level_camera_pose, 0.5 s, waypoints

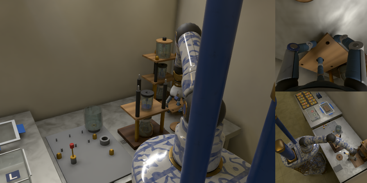R 235 643 1125, 1 100 5, -70 -2 72, 63, tips 0 -23 144, 43 21 146, -44 22 146. Base. Camera 676, 1 43 90, 100 -3 0
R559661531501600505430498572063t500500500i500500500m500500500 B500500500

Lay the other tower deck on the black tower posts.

R559654531501600504430498572048t500513494i469487491m531487492
